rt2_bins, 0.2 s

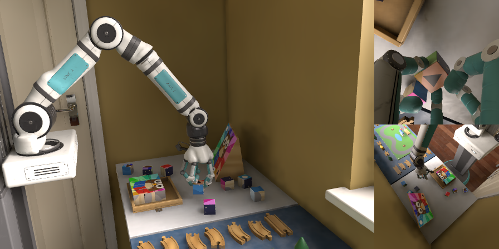R 589 -35 73, 0 0 -100, 93 -37 0, 36, tips 0 -32 146, 26 -8 108, 13 19 147, -14 19 146, -25 -8 108. Base. Camera 258 -1185 631, 24 93 -27, 96 -26 -6

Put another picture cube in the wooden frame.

0 104 128 153 134 129 99 220 128 128 128 128 128 128 128 128 128 128 128 128 128 128 128 128 128 128
